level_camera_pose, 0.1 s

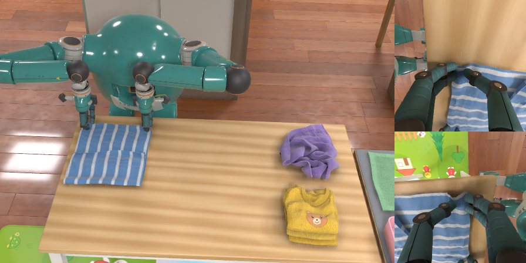R -365 1196 1316, 0 100 2, 5 -2 100, 11, tips 0 -15 145, 12 13 147, -12 14 147. L -155 1196 1311, 0 100 1, 5 1 -100, 10, tips 0 14 145, 12 -14 147, -12 -13 147. Base. Camera 1993, 1 68 73, 100 -2 0
R409799579500600502505498600011t500500500i500500500m500500500 L461799578500600501505501400010t500500500i500500500m500500500 B500500500

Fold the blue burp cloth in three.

R409799578500600503505497600004t500502501i500495500m500495500 L462799576500600501505501400003t500498501i500506500m500505500
